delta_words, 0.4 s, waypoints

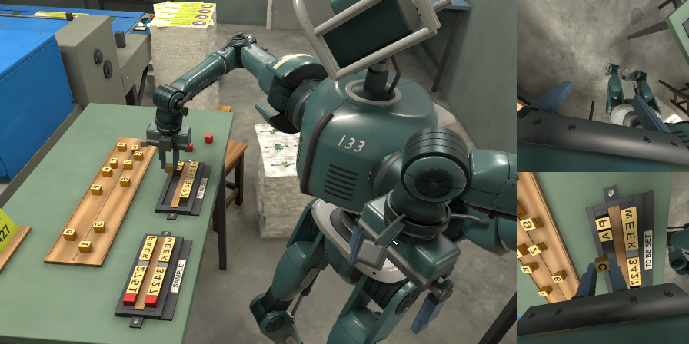R -227 686 894, -9 100 0, 99 9 -6, 23. L 189 446 324, 0 100 0, -50 0 87, 110. Base. Camera 1639, 2 62 79, 100 -4 0

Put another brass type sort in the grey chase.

R right 13 down 21 away 13 tipaway 0 close 10 L right 0 tipaway 0 B500500500
